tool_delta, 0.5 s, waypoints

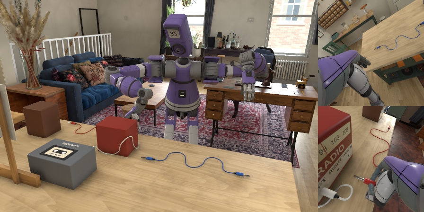R -151 609 1298, 13 94 -33, -89 25 37, 1, tips 18 35 106, 19 57 107, 7 45 63, -10 43 56. L 470 404 1297, 0 100 0, 12 0 99, 96, tips 15 12 123, 21 -106 124, 4 -106 125, -13 -107 122. Base. Camera 646, 0 34 94, 100 0 0

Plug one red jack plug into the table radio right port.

R512502509501500501499t503520488i504482487m500500500r500500500 L500500500
